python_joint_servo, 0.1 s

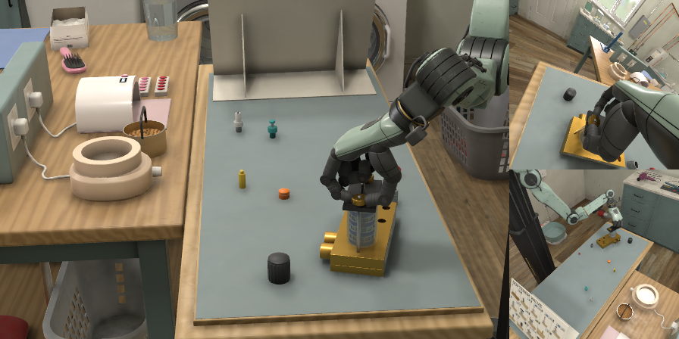R joints -48 25 87 -40 -109 78, 541 324 139, 0 0 -100, 71 -71 0, 8, tips 23 36 129, 26 73 130, 8 54 76, -14 52 67. Torso joints 793. Base. Camera 1059 1447 808, -26 -86 -44, -95 31 -3
arm.servo_j([-0.836, 0.439, 1.517, -0.693, -1.907, 1.367])
arm.gripper.move(0.008)
arm.move_thumb(0.023, 0.036, 0.129)
arm.move_index(0.026, 0.073, 0.130)
arm.move_middle(0.008, 0.054, 0.076)
arm.move_ring(-0.014, 0.052, 0.067)
torso.move(0.793)
base.move(0.000, 0.000, 0.000)

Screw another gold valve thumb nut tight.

arm.servo_j([-0.835, 0.443, 1.511, -0.691, -1.908, 1.367])
arm.gripper.move(0.000)
arm.move_thumb(0.027, 0.053, 0.121)
arm.move_index(0.027, 0.057, 0.122)
